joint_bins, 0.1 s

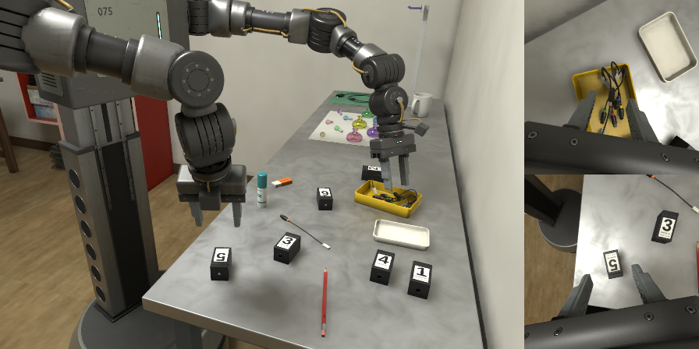R joints 95 22 -111 83 -62 25 26, 544 -138 132, -21 27 -94, 79 61 0, 60. L joints 85 35 -108 62 -49 5 97, 696 351 67, 31 -14 -94, -40 -91 1, 46. Torso joints 768. Base. Camera 997 -559 512, -58 70 -43, 77 64 0

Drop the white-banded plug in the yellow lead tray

127 128 128 128 128 128 128 138 134 134 131 141 121 124 133 107 129 128 128 128
